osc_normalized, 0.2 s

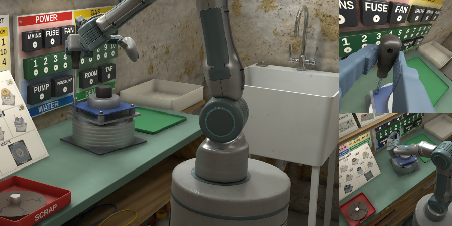R 577 -147 318, 60 -72 -34, -77 -63 -2, 31. Base. Camera -357 1470 632, 34 -90 -27, -93 -36 4

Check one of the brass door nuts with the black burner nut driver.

[0.008, 0.017, -0.006, -0.033, 0.036, -0.088, 1.00, 0.000, 0.000, 0.000]
